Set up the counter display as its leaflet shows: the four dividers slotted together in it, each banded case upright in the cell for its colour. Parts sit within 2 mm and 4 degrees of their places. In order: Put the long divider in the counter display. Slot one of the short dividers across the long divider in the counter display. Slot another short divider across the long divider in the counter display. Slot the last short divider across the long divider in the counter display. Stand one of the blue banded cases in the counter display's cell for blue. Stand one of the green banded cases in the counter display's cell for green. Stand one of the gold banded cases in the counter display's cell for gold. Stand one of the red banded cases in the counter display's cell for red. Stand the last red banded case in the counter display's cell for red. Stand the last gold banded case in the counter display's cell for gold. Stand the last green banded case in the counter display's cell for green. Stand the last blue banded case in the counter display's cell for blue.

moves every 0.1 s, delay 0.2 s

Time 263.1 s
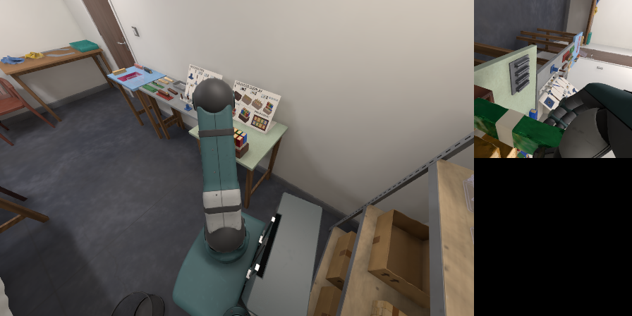C550 R483657440550558564420503560025t515527624i523567625m507566625e486552339 E436550

R504506503
hold
hold
hold
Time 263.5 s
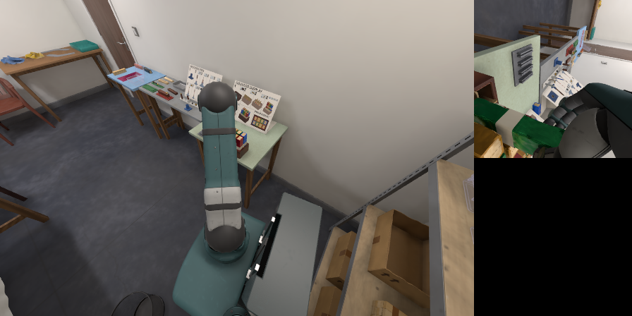C550 R486659444552558563421504561025t515527624i523567625m507566625e487555341 E436550

R500503500501500500500
R499506501502499499500
R499508501
R500508500
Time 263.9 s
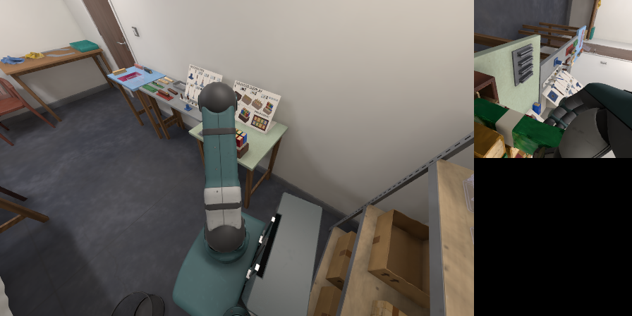C550 R486660444552557564421503561025t515527624i523567625m507566625e487556342 E436550

R500508499t500515496m499495498
R500507500
R500504500
hold
